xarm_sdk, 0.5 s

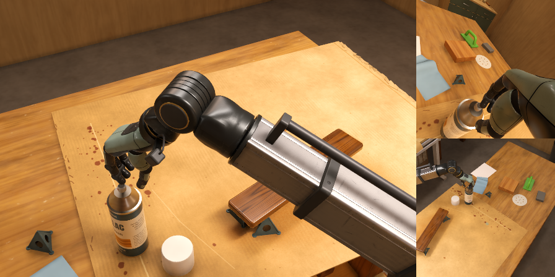R 500 -542 213, 0 0 -100, 61 -79 0, 21, tips 15 29 124, 21 65 126, 4 65 125, -12 66 122. Camera 619 -5 807, -33 -65 -68, -89 46 0
arm.set_servo_cartesian([499.5, -542.1, 213.0, -179.8, -0.1, 37.9])
arm.set_gripper_position(187)
arm.move_thumb(14.9, 28.8, 124.1)
arm.move_index(21.0, 64.8, 125.5)
arm.move_middle(4.0, 65.1, 125.4)
arm.move_ring(-12.4, 66.1, 121.7)

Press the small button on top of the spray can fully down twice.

arm.set_servo_cartesian([499.5, -542.8, 196.8, -179.9, -0.1, 37.9])
arm.set_gripper_position(189)
arm.move_thumb(14.6, 28.6, 124.1)
arm.move_index(21.0, 65.0, 126.0)
arm.move_ring(-12.5, 66.5, 121.7)
